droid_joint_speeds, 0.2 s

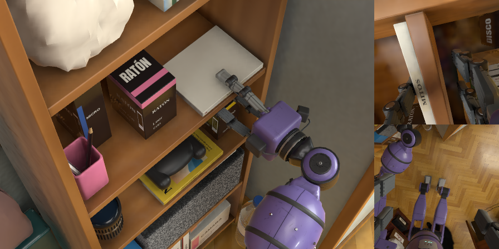R joints 154 55 -76 105 -51 99 -92, 420 33 594, 0 0 -100, 0 -100 0, 128. L joints 44 29 -16 102 124 78 -15, 687 341 257, 71 70 -2, -1 -1 -100, 61. Torso joints 376. Camera 30 404 1267, 49 1 -87, 3 -100 0

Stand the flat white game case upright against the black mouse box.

[0.00, -0.01, 0.00, -0.01, 0.00, 0.00, -0.01, 0.00, -0.05, -0.06, -0.06, 0.01, -0.11, 0.04, 0.04, 0.53, 0.000]
